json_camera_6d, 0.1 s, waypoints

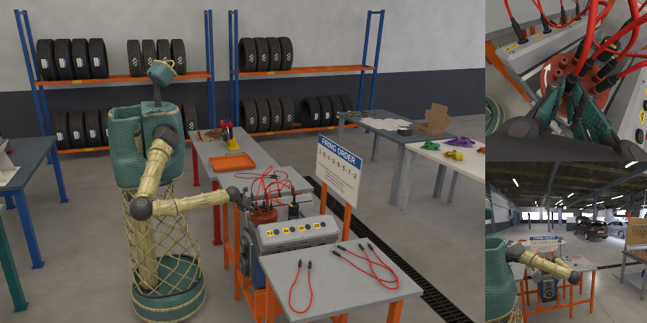R 66 279 2095, 53 44 73, 71 24 -66, 15. Base. Camera 1128, -1 -93 -37
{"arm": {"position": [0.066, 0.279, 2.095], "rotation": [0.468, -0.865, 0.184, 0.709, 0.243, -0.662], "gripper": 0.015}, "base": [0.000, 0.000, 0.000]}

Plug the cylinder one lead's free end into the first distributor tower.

{"arm": {"position": [0.065, 0.274, 2.093], "rotation": [0.492, -0.845, 0.207, 0.707, 0.250, -0.661], "gripper": 0.000}, "base": [0.000, 0.000, -0.001]}
